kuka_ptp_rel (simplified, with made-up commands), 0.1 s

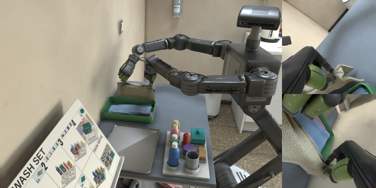R joints 91 40 -95 62 116 -46 -74, 674 -235 125, 44 -10 -89, 23 97 0, 0, tips 18 37 123, 17 56 125, 7 45 62, -10 43 56, -22 42 51. L joints 86 -6 -84 57 102 -59 -50, 508 -193 123, 19 -4 -98, 23 97 0, 3, tips 14 -29 125, 18 -49 125, 6 -45 63, -10 -43 56, -22 -42 51. Torso joints 370. Base. Camera 642 1207 818, -5 -88 -47, -100 5 1

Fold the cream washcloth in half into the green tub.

L: GRIP(0.0)
